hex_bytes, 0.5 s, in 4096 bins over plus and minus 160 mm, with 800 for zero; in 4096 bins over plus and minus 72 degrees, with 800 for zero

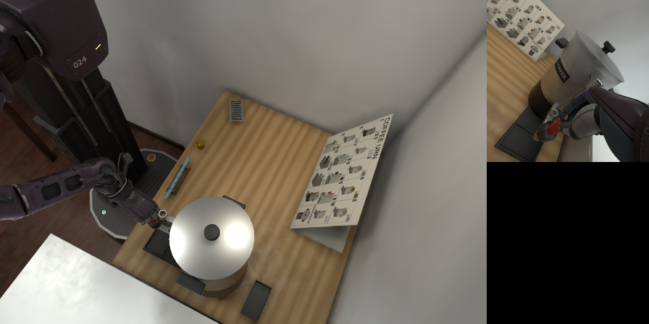R -211 909 313, 1 100 -1, 86 -1 -50, 1, tips 13 31 104, 20 48 106, 5 43 102, -8 34 56, -18 33 50. Base. Camera 1152, 4 88 47, 100 -5 0

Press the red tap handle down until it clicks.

8B078B6608008008007BE7F275880580089F8007E88197C5800800800800800800800800800
